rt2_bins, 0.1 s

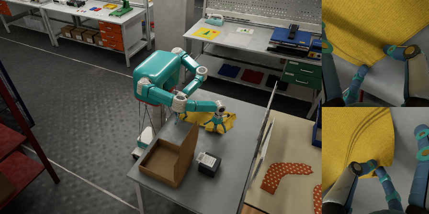R 588 -163 859, -1 -1 -100, 1 -100 1, 0, tips 0 -5 124, 75 0 122, 0 8 124, -85 0 117. L 292 -136 814, 0 -1 -100, 100 -3 0, 37, tips 0 25 123, 92 0 112, 0 -25 123, -96 0 109. Base. Camera 843 -1386 2131, -38 65 -66, 87 49 -3

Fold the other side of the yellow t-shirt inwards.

0 128 128 128 128 128 128 255 128 128 128 128 128 128 128 128 128 128 128 128 128 128 127 128 128 127 179 128 128 128 128 128 128 128 128 128 128 128 128 128 128 128
